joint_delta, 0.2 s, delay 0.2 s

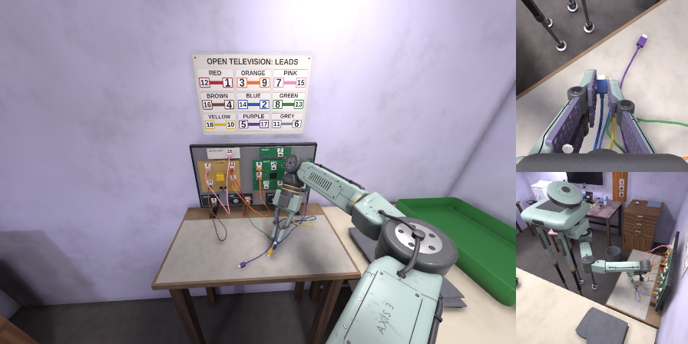R joints 59 103 -91 82 130 -107 -118, 675 -97 100, -44 30 -85, 57 82 0, 13. Torso joints 600. Base. Head -3 27. Camera 248 -5 560, 89 -5 -45, -5 -100 0

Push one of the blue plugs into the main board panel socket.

R509498506520507498507487
